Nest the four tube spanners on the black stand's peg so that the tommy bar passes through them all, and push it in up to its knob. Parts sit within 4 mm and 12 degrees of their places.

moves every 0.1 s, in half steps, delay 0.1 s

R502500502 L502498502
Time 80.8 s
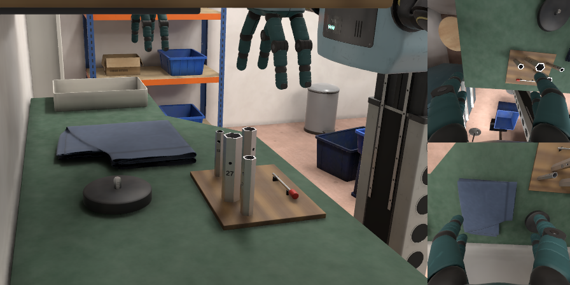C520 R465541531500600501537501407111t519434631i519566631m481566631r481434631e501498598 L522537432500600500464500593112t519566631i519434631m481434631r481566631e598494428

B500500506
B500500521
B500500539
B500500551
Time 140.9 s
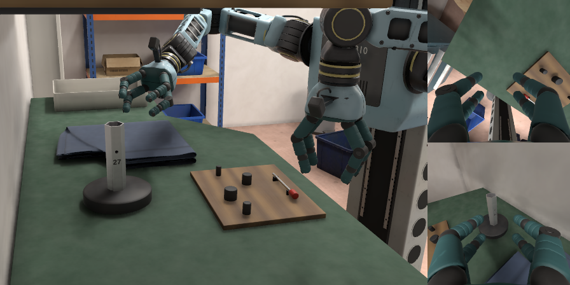C520 R464569508465538414408500538047t519468632i519531631m481531631r481469631e502536631 L547574432501600500414501551042t519527631i519469631m481469631r481531631e623526429

R532486572511524494500 L494518566500466500500t500496500i500506500m500506500r500494500
R526490555509520493500 L492520568502464500500i500502499m500502499r500498499
R517494537507516495500 L491520570502464500500t500493499i500507498m500507498r500493498
R511496522507512497500 L491522570502464500500t500499500i500502500m500502500r500498500e475486506
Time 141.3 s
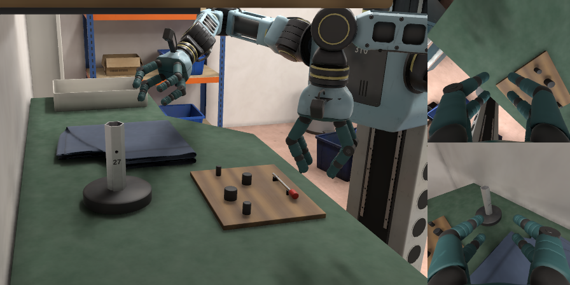C520 R468567520455543422413500550047t519468632i519531631m481531631r481469631e507539639 L545578443500600500405500533028t519521631i519477631m481477631r481523631e620525430

R506496511504508499500 L491522571502466500500
L491524571502466500500
L491524571500466500500
L491524570500464500500
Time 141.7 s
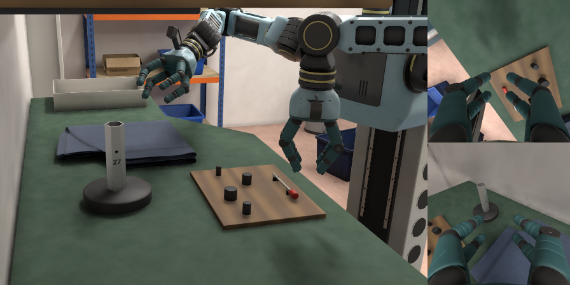C520 R469567522452545425416500554047t519468632i519531631m481531631r481469631e507539639 L544582455500600500401500513025t519520631i519479631m481479631r481521631e615523431

L492526568500464502500
L492530566502464502500
L494534564502466500500
L495540560502466500500
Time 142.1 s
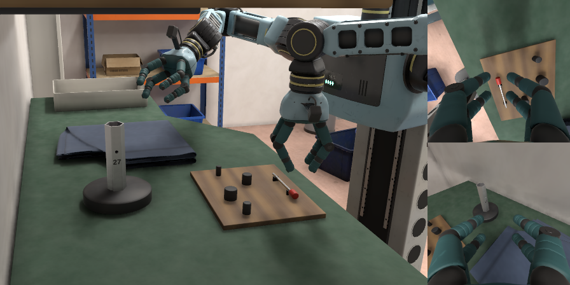C520 R469567522452545425416500554047t519468632i519531631m481531631r481469631e507539639 L542586466500600499400500492026t519521631i519479631m481479631r481521631e609521433

L495544548502468500500e464496513
L497546536502472500500
L499542522500478500500
L502536514500484502500
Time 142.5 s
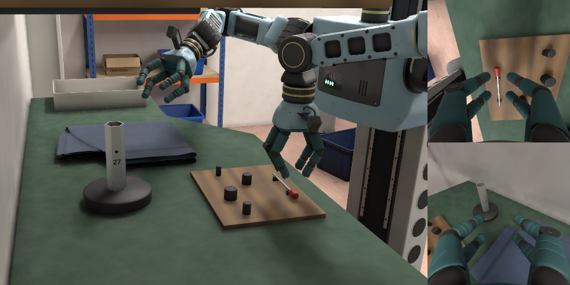C520 R469567522452545425416500554047t519468632i519531631m481531631r481469631e507539639 L541594473501600500403501475026t519521631i519479631m481479631r481521631e603521435

hold
L502510502
hold
hold
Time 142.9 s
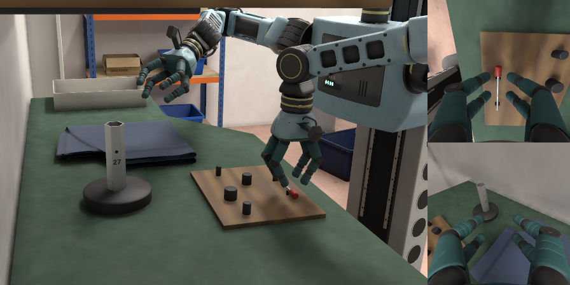C520 R469567522452545425416500554047t519468632i519531631m481531631r481469631e507539639 L540598475500600500405500470026t519521631i519479631m481479631r481521631e602521435

L502500500
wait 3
R504500499 L504498501
hold
hold
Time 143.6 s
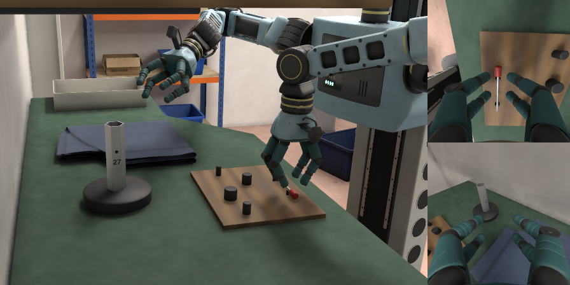C520 R469567522452545425416500554047t519468632i519531631m481531631r481469631e507539639 L541598475500600500405500470026t519521631i519479631m481479631r481521631e603521435

hold
L504516499500502500500
R502498500 L507530497
L507536497
L507532497500502500500
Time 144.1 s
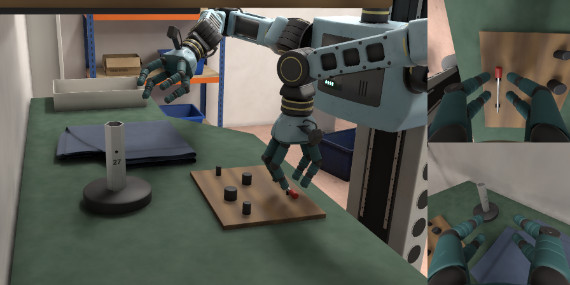C520 R469567522452545425416500554047t519468632i519531631m481531631r481469631e507539639 L541600474500600500404500471026t519521631i519479631m481479631r481521631e602523434

L504520499
hold
L502502500
Lt500495500i500505500m500505500r500495500
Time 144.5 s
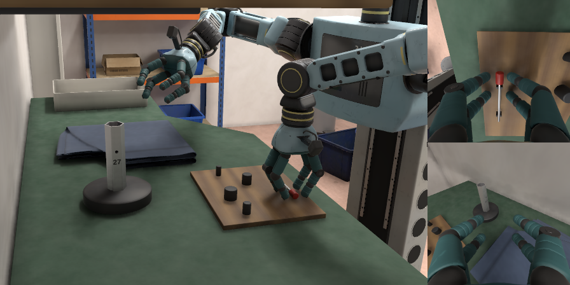C520 R469567522452545425416500554047t519468632i519531631m481531631r481469631e507539639 L541604474500600500404500471026t519521631i519479631m481479631r481521631e602524434

hold
Lt500495500i500505500m500505500r500495500
Lt500495500i500505500m500505500r500495500
Lt500495500i500505500m500505500r500495500
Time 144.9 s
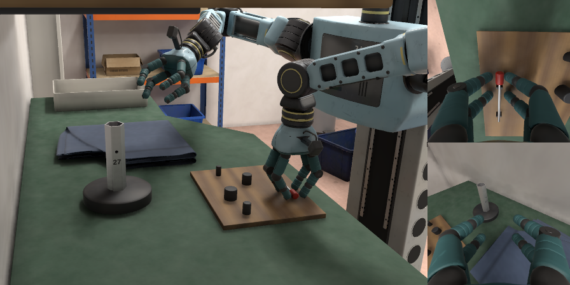C520 R469567522452545425416500554047t519468632i519531631m481531631r481469631e507539639 L541604474500600500404500471016t519515631i519484631m481484631r481516631e602524434

Lt500499500i500505500m500505500r500495500
Li500506500m500505500r500495500
Li500500499m500505500r500495500
Li500500499m500505500r500495500
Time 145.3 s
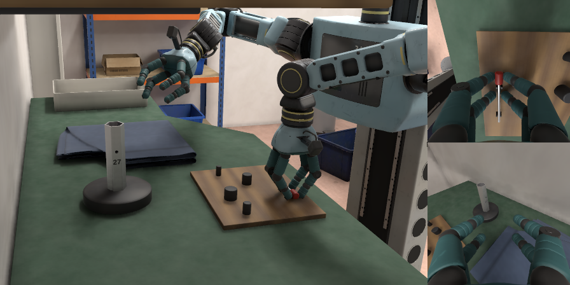C520 R469567522452545425416500554047t519468632i519531631m481531631r481469631e507539639 L541604474500600500404500471011t519515632i519487632m481489631r481511631e602524434

Lm500505500r500499500
Lt500496499i500507498m500504498r500495498
Lt500493497i500512496m500508495r500490495
L502500500t500490496i500516494m500513493r500485493
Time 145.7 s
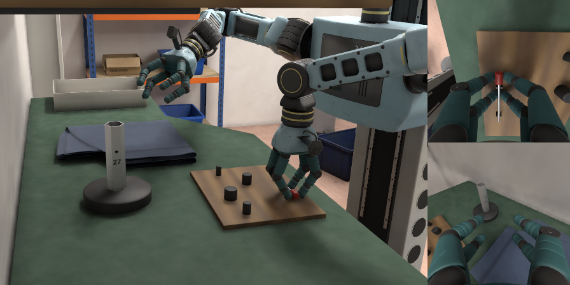C520 R469567522452545425416500554047t519468632i519531631m481531631r481469631e507539639 L541604474500600500404500471010t519514632i519488631m481492632r481510632e602524434

Li500514494m500512494
hold
Lr500487494
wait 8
L498482500500500502500
L491464495499500506500
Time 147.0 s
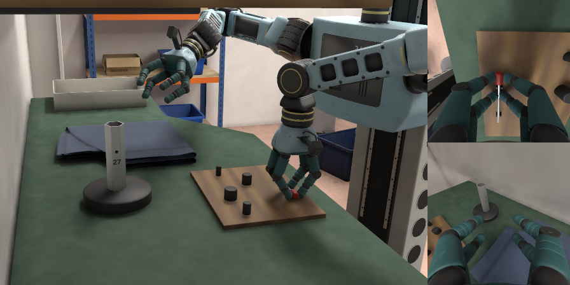C520 R469567522452545425416500554047t519468632i519531631m481531631r481469631e507539639 L541604474500600500404500471009t519513631i519488631m481492631r481509631e602524434

L468450483496500514500
L442448471493498521500
L415450461490498529500e492480511
L396452452489498535500
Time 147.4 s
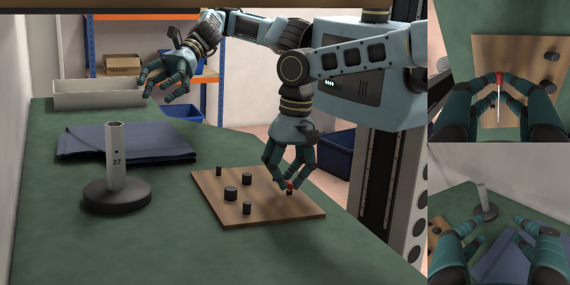C520 R469567522452545425416500554047t519468632i519531631m481531631r481469631e507539639 L535596471492600497405492471009t519513631i519488631m481492631r481509631e602522435

L387458446489498535500
L383462444489498533500
L381470442490498527500
L380476439493498521500
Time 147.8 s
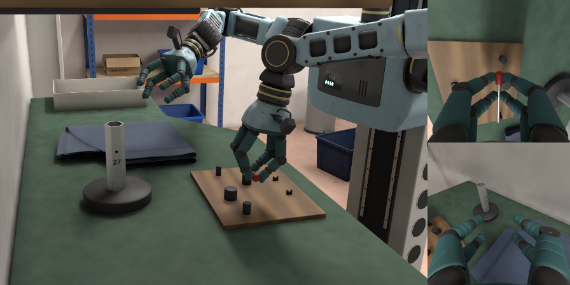C520 R469567522452545425416500554047t519468632i519531631m481531631r481469631e507539639 L516590462475596491408473471009t519513631i519488631m481492631r481509631e597521437

L378480439494496515500
L378484439496496514500e426520535
L377488441493496517500
L377488445490496525500
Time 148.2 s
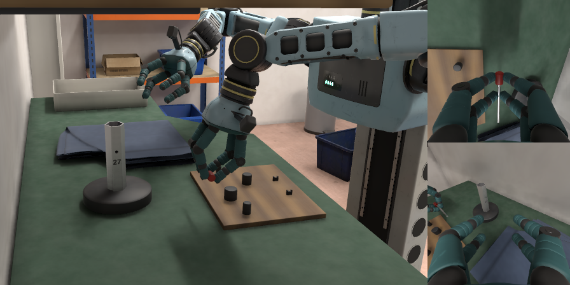C520 R469567522452545425416500554047t519468632i519531631m481531631r481469631e507539639 L495586452468594488411466470009t519513631i519488631m481492631r481509631e586524442

L384486452487498530500
L395486460487498534500
L411488470487498532500
L428492481489498531500
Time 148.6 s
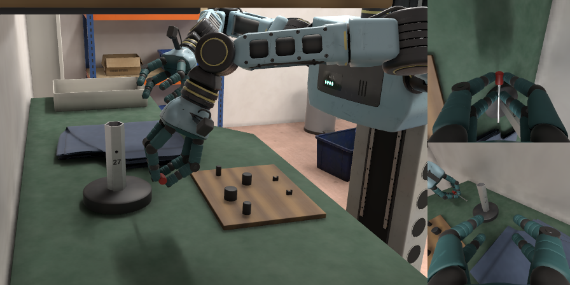C520 R469567522452545425416500554047t519468632i519531631m481531631r481469631e507539639 L476584444455587482417451472009t519513631i519488631m481492631r481508631e577529448

L449494492490498525500
L467498501493498519500
L483498504
hold
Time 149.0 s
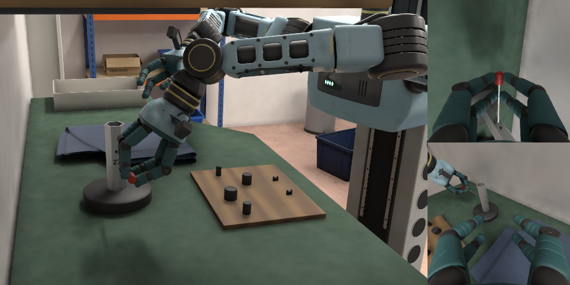C520 R469567522452545425416500554047t519468632i519531631m481531631r481469631e507539639 L467583442444580477425440473009t519513631i519488631m481492631r481508631e574530450

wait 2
L502498500
hold
L501498504502502500500
L499498510502504502500
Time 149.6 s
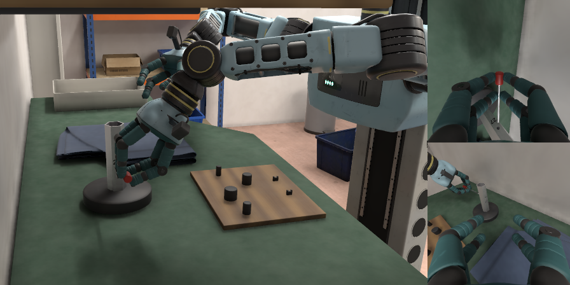C520 R469567522452545425416500554047t519468632i519531631m481531631r481469631e507539639 L466583443443579477426439474009t519513631i519488631m481492631r481508631e574530450

L498500514504504503500
L498500516
L498500516i500513495r500486493
L498498514
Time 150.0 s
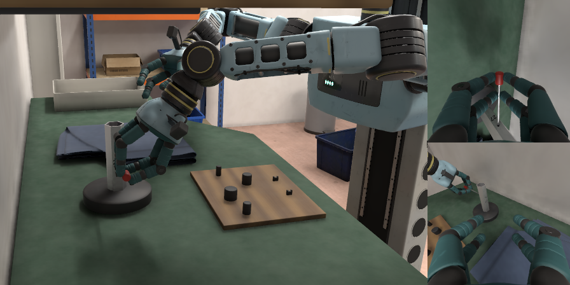C520 R469567522452545425416500554047t519468632i519531631m481531631r481469631e507539639 L465583445442579479426438474009t519513631i519488631m481492631r481508631e573531450

L498498512
L500498512
L500498510
L500498510
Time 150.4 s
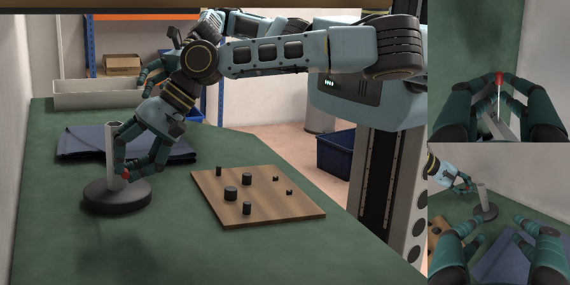C520 R469567522452545425416500554047t519468632i519531631m481531631r481469631e507539639 L465583447442579479426438474009t519513631i519488631m481492631r481508631e573530451

L501498508
hold
hold
hold
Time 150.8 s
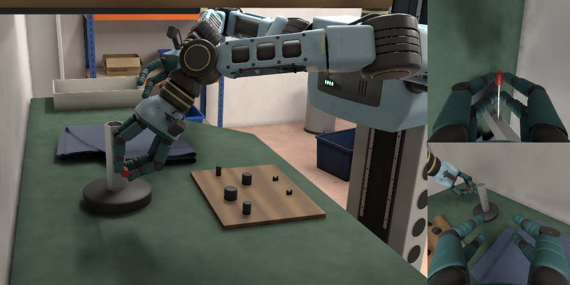C520 R469567522452545425416500554047t519468632i519531631m481531631r481469631e507539639 L464583448442579479426438474009t519513631i519488631m481492631r481508631e572530452

L502500500
hold
L502500502
L501498508
L498498516
L497498522
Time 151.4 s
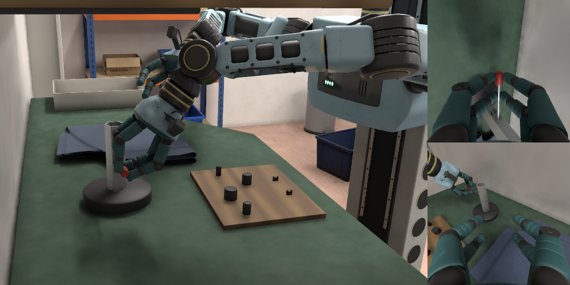C520 R469567522452545425416500554047t519468632i519531631m481531631r481469631e507539639 L464583449442579479426438474009t519513631i519488631m481492631r481508631e572530452

L494498523
L496498524
L497498522
hold
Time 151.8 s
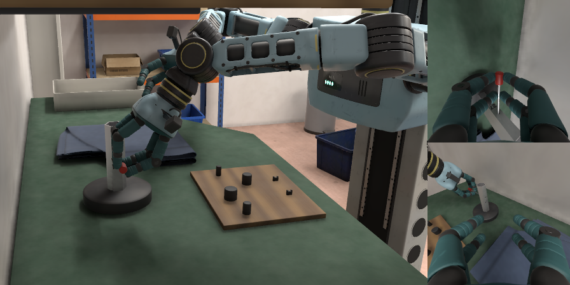C520 R469567522452545425416500554047t519468632i519531631m481531631r481469631e507539639 L462583453442579479426438474009t519513631i519488631m481492631r481508631e570530454

hold
hold
hold
L498500512
L495500521t500494498i500510496m500510496r500490496
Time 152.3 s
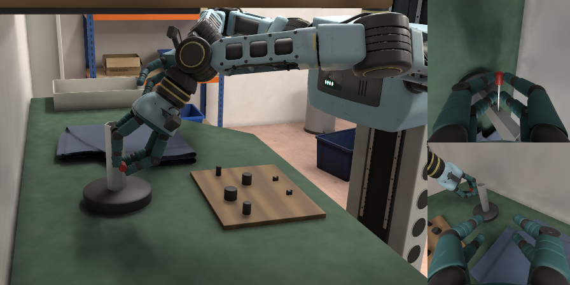C520 R469567522452545425416500554047t519468632i519531631m481531631r481469631e507539639 L462583454442579479426438474009t519513631i519488631m481492631r481508631e570530455

L494500527t500498500i500504499m500503499r500497499
L494498525t500501500i500499500m500499500r500501500
Lt500503500i500497500m500497500r500503500
Lt500505500i500495500m500495500r500505500
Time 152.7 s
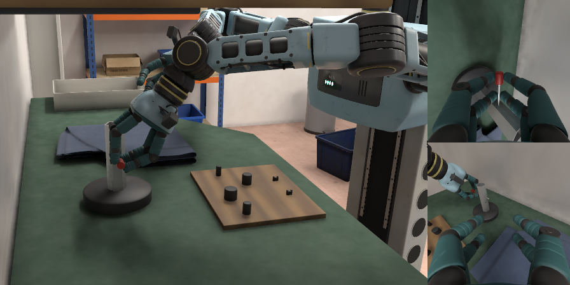C520 R469567522452545425416500554047t519468632i519531631m481531631r481469631e507539639 L461583458442579479426438474013t519515631i519486632m481490631r481510631e568530457

Lt500507500i500493500m500489500r500511500
Lt500503500i500495500m500491500r500508500
Lm500494500
L505498497
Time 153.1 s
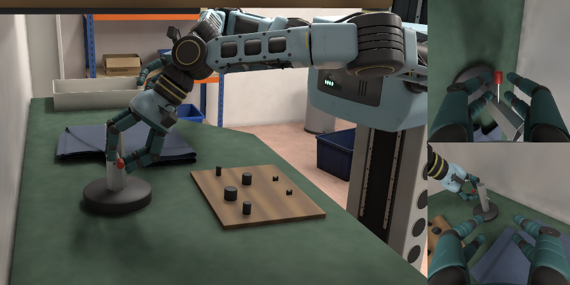C520 R469567522452545425416500554047t519468632i519531631m481531631r481469631e507539639 L460583459442579479426438474023t519520631i519481632m481481631r481519631e568530457

L512498477
L519500454500502500500
L526500433
L526498423
